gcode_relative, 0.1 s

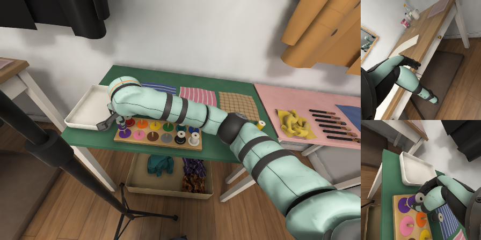R 596 27 86, 0 0 -100, 92 38 0, 22, tips 12 20 105, 17 54 105, 4 54 105. L 432 529 167, 0 -1 -100, -71 -70 0, 81, tips 13 10 103, 18 -89 104, 3 -89 105. Base. Head -20 32. Camera 241 -29 486, 59 -29 -75, -32 -94 11

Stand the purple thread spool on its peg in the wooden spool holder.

T1 G91 G1 X0.7 Y-0.1 Z-2.8 A0.0 B0.0 C0.0 S7.1
